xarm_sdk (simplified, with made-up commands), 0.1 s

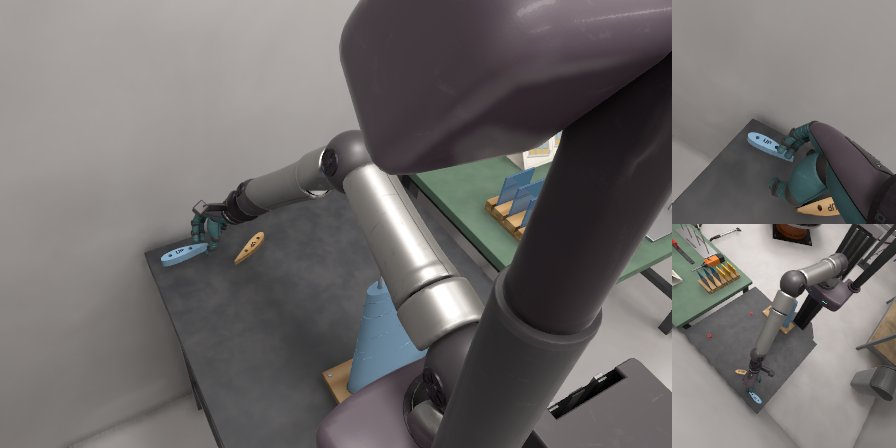R 752 136 78, -5 35 -94, 100 9 -2, 35, tips 15 22 124, 23 72 125, 6 72 125, -10 40 66, -21 39 60. Base. Camera -148 334 1041, 60 -37 -71, -48 -87 4
arm.set_servo_cartesian([752.0, 135.9, 77.8, -178.9, -20.4, 94.9])
arm.set_gripper_position(314)
arm.move_thumb(14.7, 21.7, 123.9)
arm.move_index(23.5, 72.2, 125.3)
arm.move_middle(6.4, 72.0, 124.9)
arm.move_ring(-9.7, 40.2, 65.9)
arm.move_little(-21.5, 39.3, 59.5)
base.move(0.0, 0.0, 0.0)

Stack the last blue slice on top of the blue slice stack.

arm.set_servo_cartesian([792.3, 155.3, 51.6, -179.9, -20.2, 85.2])
arm.set_gripper_position(312)
arm.move_thumb(14.8, 21.7, 123.9)
arm.move_index(23.5, 72.1, 125.2)
arm.move_middle(6.4, 71.9, 124.8)
arm.move_little(-21.4, 39.3, 58.9)
base.move(0.2, -0.1, 0.0)
